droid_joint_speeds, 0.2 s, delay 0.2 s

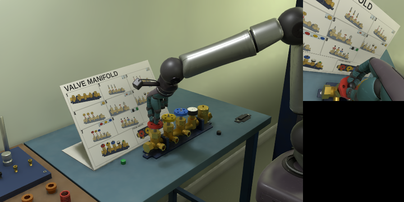R joints -43 16 -5 96 -39 56 83, 501 230 136, 0 0 -100, 90 -44 0, 9, tips 15 34 124, 24 58 126, 6 59 125, -10 42 56, -22 42 51. Torso joints 604. Base. Camera -217 966 632, 65 -65 -38, -71 -70 -1

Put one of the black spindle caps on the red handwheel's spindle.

[0.00, 0.01, 0.00, -0.02, 0.01, 0.01, -0.01, 0.79, 0.000, -0.026, 0.001, 0.002, 0.024, 0.000, 0.000, 0.023, -0.001, 0.000, 0.000, 0.000, 0.000, 0.000, 0.000, 0.000, 0.000, 0.000, 0.00]
